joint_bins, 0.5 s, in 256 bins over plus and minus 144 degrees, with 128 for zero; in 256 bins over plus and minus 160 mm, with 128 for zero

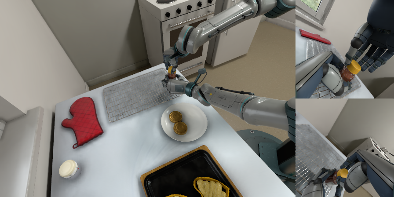R joints 101 -23 50 29 -57 -96 121, 676 75 904, 3 -5 -100, 75 -66 6, 25, tips 19 25 121, 24 61 122, 5 68 123, -12 61 120, -28 62 108. L joints 90 42 54 93 -49 43 24, 678 72 853, 48 -83 -28, -87 -48 -6, 33, tips 12 -18 122, 16 -66 123, 3 -67 123, -13 -68 119, -28 -63 108. Torso joints 744. Camera 502 616 1352, 35 -56 -75, -92 -37 -15

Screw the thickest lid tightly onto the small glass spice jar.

131 132 130 135 126 133 126 108 128 90 142 126 155 134 127 151 135 127 138 128 128 137 128 128 128 128 128 128 128 128 48 128 128 128 128 128 128 128 128 128 128 128 128 128 128 128 128
